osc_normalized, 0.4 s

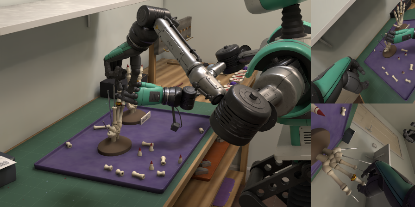R 594 15 185, 98 -20 -2, 20 96 19, 10, tips 15 29 124, 15 65 125, 7 43 72, -10 41 64, -22 39 58. L 460 300 304, 0 -1 -100, -94 33 0, 10, tips 15 -29 125, 15 -65 126, 6 -43 74, -10 -41 66, -22 -39 60. Base. Camera -6 1385 644, 31 -90 -31, -94 -34 3

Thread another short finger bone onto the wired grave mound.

[-0.258, -0.086, 0.017, 0.004, 0.256, 0.033, 0.78, 0.000, 0.000, 0.000, 0.000, 0.000, 0.000, 0.000, -0.001, 0.008, 0.001, -0.002, 0.007, 0.000, 0.000, 0.000, 0.000, 0.000, 0.000, 0.000, 0.000, 0.000, 0.78, 0.000, 0.000, 0.000, 0.000, 0.000, 0.000, 0.000, 0.000, 0.000, 0.000, 0.000, 0.000, 0.000, 0.000, 0.000, 0.000, 0.000, 0.000]
